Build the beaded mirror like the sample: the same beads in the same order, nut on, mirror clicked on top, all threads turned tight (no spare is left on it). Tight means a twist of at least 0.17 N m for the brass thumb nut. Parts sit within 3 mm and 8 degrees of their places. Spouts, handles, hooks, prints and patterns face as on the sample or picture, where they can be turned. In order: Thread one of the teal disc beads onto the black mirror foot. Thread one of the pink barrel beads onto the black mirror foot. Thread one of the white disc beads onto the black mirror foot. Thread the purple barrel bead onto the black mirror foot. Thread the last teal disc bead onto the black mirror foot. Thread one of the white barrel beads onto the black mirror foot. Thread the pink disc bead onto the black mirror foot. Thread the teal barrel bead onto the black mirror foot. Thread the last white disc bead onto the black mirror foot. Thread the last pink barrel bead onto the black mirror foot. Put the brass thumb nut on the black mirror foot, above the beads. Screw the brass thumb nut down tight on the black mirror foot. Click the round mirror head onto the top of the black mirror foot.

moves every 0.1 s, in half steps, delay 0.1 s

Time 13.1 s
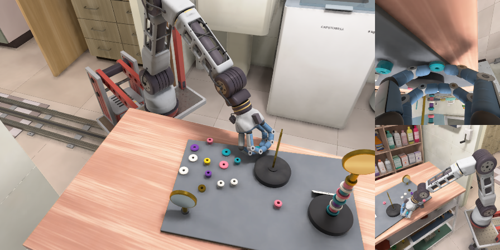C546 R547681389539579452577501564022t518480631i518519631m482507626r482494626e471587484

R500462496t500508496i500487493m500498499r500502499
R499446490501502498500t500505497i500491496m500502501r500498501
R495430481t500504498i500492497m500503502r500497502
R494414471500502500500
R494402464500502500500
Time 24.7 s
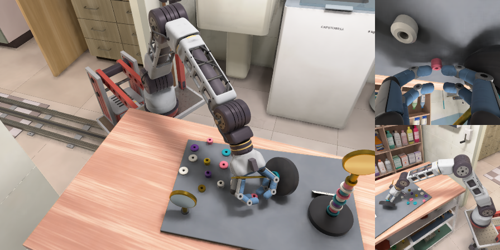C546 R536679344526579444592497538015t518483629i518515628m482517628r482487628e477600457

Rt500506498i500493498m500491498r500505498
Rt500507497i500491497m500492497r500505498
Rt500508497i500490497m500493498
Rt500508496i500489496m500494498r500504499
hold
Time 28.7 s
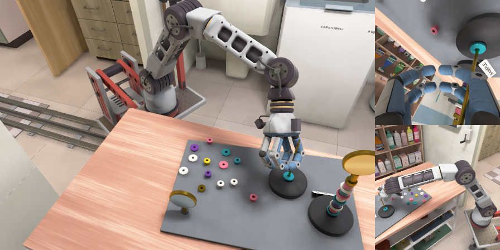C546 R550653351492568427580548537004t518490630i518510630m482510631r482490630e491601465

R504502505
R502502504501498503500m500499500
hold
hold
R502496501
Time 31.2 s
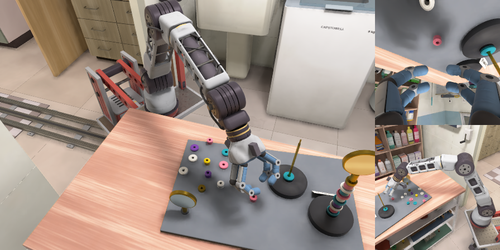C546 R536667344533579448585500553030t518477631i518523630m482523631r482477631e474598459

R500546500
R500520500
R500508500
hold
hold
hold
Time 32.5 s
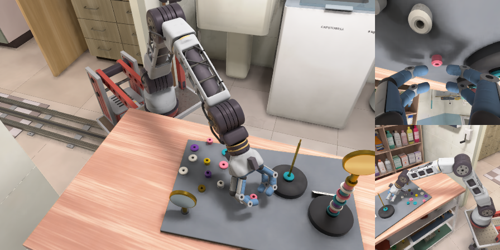C546 R536678344533579448585500553030t518477631i518523630m482523631r482477631e476600457

R500520500t500504499i500496499m500496499r500504499
R500512500t500501500i500499500m500499500r500501500
Rt500499500i500499500m500499500r500501500
Rt500502499i500495498m500495498r500505498
Rt500501500i500499500m500499500r500501500
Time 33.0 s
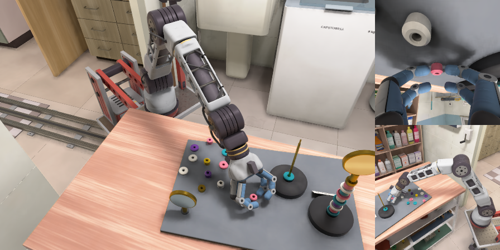C546 R536681344533579448585500553024t518479630i518520630m482520630r482480630e476600456

Rt500504501i500497501m500497501r500503501
Rt500504500i500497501m500497501r500503501
Rt500504501i500496501m500496501r500504501
Rt500499500i500500501m500495500r500505500
Ri500501500m500495500r500505500
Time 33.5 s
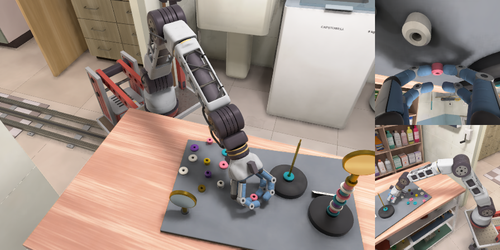C546 R536681344533579448585500553018t518483631i518517631m482515631r482485631e476600456

Rt500500499i500498499m500499500r500501500
Rt500505498i500493497m500496498r500504498
Rt500508497i500488495m500492495r500508495
Rt500509495i500486493m500489493r500511493
Rm500492495r500508495
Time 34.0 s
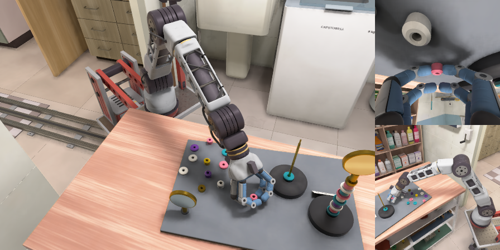C546 R536681344533579448585500553015t518484630i518515630m482507627r482494627e476600456

Rt500510495i500486493m500494497r500506497
Rm500494498r500506498
hold
hold
R500488500
R500472500
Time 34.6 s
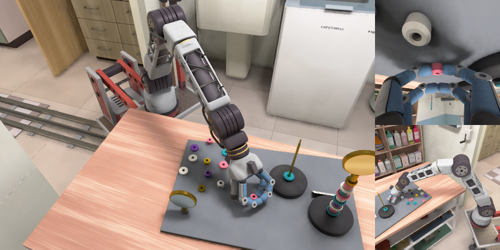C546 R536681344533579448585500553014t518485631i518515631m482506628r482494628e476600456

R500452500
R502438501500498500500
R509420505500496500500
R518408509500496500500
R529400513500496500500
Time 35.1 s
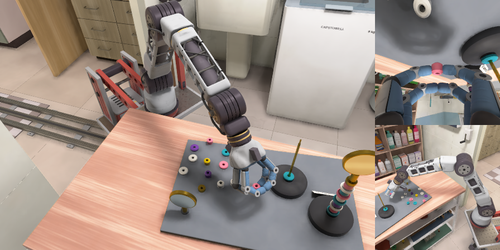C546 R538663345534579448583500555014t518485631i518515631m482506628r482494628e475598460

R536402517500496500500
R540404519500496500500
R544406520500496500500
R549408523500496500500
R554416526500496500500
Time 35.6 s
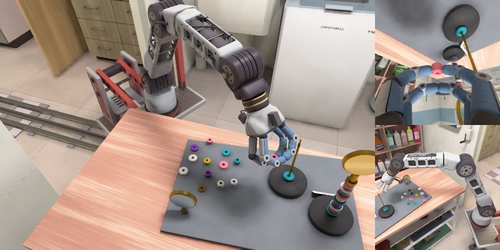C546 R549637350535579450582501558014t518485631i518515631m482506628r482494628e478598462

R564438529501496498500
R568464530501496498500
R557486525
R539498517498498499500
R519502507
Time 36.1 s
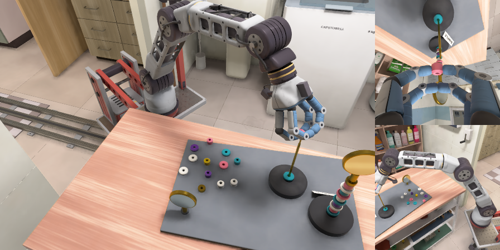C546 R563628357537579451580500560014t518485631i518515631m482506628r482494628e485600461

hold
hold
hold
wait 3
R497512501
R495524501
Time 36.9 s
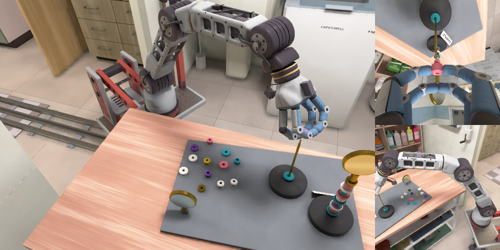C546 R564629357537578450580500560014t518485631i518515631m482506628r482494628e485600462

R495530501
R497534501
R500540500
R500548500
R499564502
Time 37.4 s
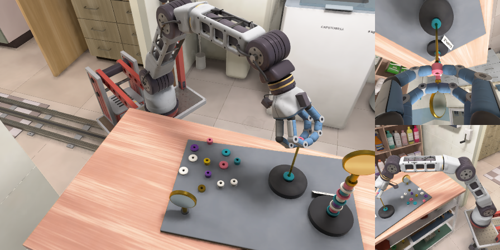C546 R563639357537578450580500560014t518485631i518515631m482506628r482494628e484599463

R499582502
R499592502
R499594502
R496592502
R496586502
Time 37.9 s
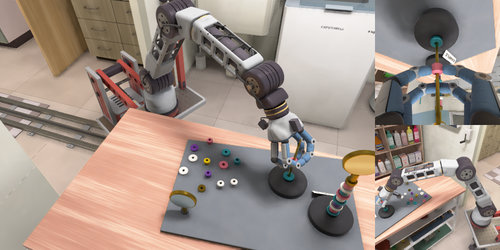C546 R563662357537578450580500560014t518485631i518515631m482506628r482494628e484599463

R497564501
R499542502
R499520502
hold
hold
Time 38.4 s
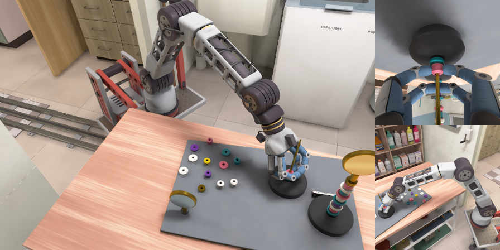C546 R563671358538578450580500560014t518485631i518516631m482506628r482494628e485600462

R496502502t500511494i500483491m500492495r500508495
R495502504t500516490i500476485m500485489r500515489
R493502508t500516489i500475484m500484488r500516488
R489502510t501518489i500473483m500482488r500518488
R487502513t501518488
R488502512
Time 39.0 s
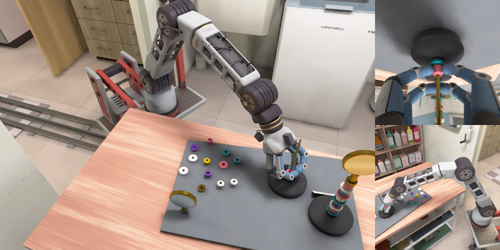C546 R562672359538578450580500560013t519486631i518516632m482506628r482494628e484599463

R489502510i499472480m500482487r500518487
R491500506t500513492i499476484m500483489r500517489
R492498509t500509496i500484491m500481488r500519488
R491500511i500483490m500481487r500518487
R492500509t500511495i500482489m500480486r500519486
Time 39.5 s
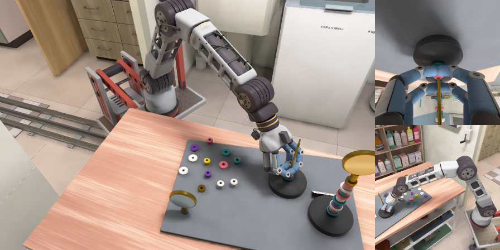C546 R560672361537578450580500560000t519494627i518505628m482506630r482496629e482597465

R500500500t500512493i500481486m500478483r500520484
Ri500480486r500521484
Rt500512492i500480485m500477483
Rm500478483r500520483
Ri500481485r500520483
Rt500510493i500483487m500480485r500518485
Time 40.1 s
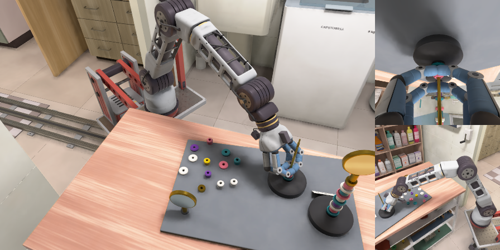C546 R560672361537579451580500560000t519495628i518505629m482506630r482496630e482598465

R498500503t500506495i500488491m500486489r500512489
R494500506t500502498i500494496m500492494r500506494
R492502509t500497500i500501499m500499498r500500498
R491502511t500497501i500503500m500501499r500498499
R490502513t500497501
R491500511t500500501i500500499m500496497r500502499
R493500508t500505497i500492495m500487492r500510494
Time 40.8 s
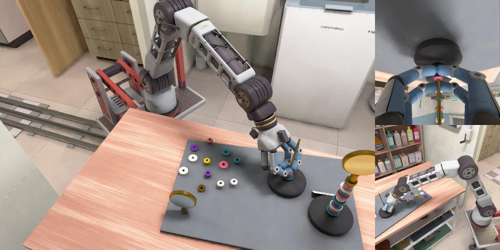C546 R558672363537579451580500560000t519491629i518507629m482511631r482492630e481596467

Rt500510494i500486491m500481487r500516489
Ri500487493m500481488r500516490
R500498500t500505497i500493496m500484491r500512493
Rt500501500i500497499m500488494r500509496
R500500500t500497500i500502500m500492495r500504497
Rt500488502i500512502m500503498r500494500
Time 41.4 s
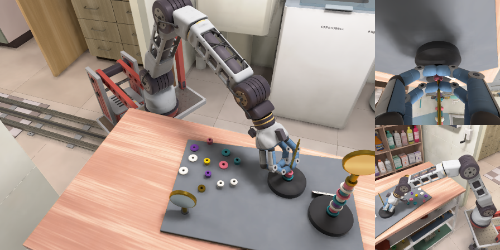C546 R558672363537578451580500560000t519492629i518505628m482510632r482493630e481596467

Rt500482502i500520503m500512499r500484501
Ri500519503m500514500r500483501
Rm500512501
Ri500504500m500505500
Rt499500500
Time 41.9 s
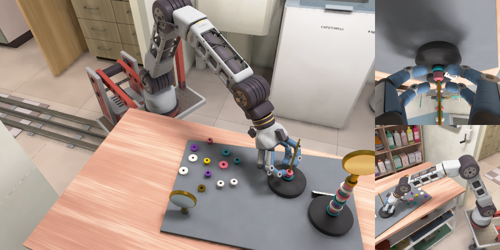C546 R558672363537578450580500560035t519474630i518525631m482524631r482476631e481596467

hold
Rt500501500i500499500
Rt500501500r500501500
R500500500500502500500
R500500500500506500500t500502500i500499500
R502500501500510500500t500501500
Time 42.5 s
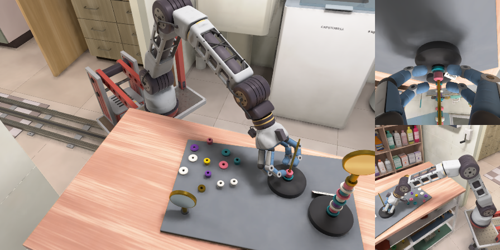C546 R558672363537578450580500559033t518475630i518524631m482524631r482476630e481596467

R503500502500514500500
R503500502498520499500
R503500502498524499500
R504500505500528500500
R503502502501530498500
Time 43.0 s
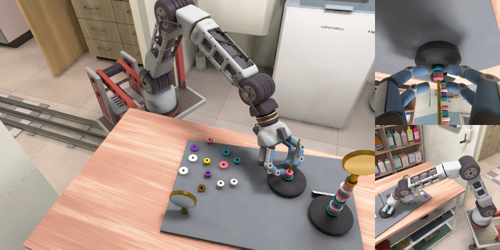C546 R558672364528578444589500545031t518476630i518524631m482524631r482477630e484596468

R506502501500534500500
R505500499500536500500
R507500497500536500500
R504500493498538499500
R505500491498538499500
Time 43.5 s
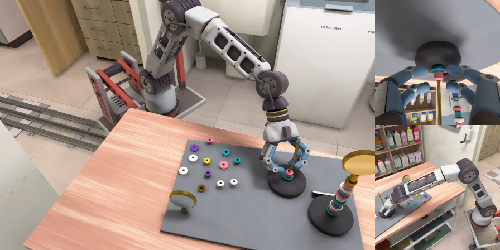C546 R559672363510578438599500515031t518476630i518524631m482524631r482477630e490600467

R505500489500538500500
R504500486500536500500
R501502487500534500500
R498500485499530502500
R497500486499526502500
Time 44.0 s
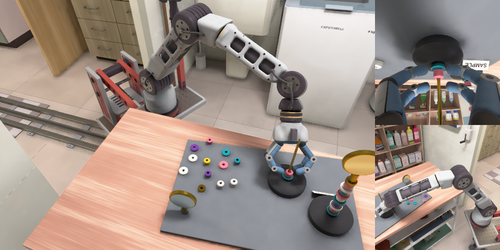C546 R559672360489577437598499483031t518476630i518524631m482524631r482477630e499607462

R497500489500524500500
R496500491500520500500t500501500i500499500m500499500r500501500
R498500492500514500500t500504500i500496500m500496500r500504500
R499500495500508500500t500503499i500495498m500495498r500505498
R499500497500504500500t500499500i500499500m500499500r500501500
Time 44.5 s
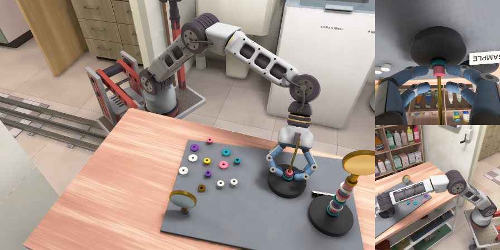C546 R558672357478577440594500466027t518479630i518522630m482522630r482479630e503612458

Rt500502500i500498500m500498500r500501500
R500500500t500504498i500493497m500493497r500507497
Rt500500501i500500501m500500501r500500501
Rt500501501i500501501m500498501r500502501
Rt500503501m500497502r500503502
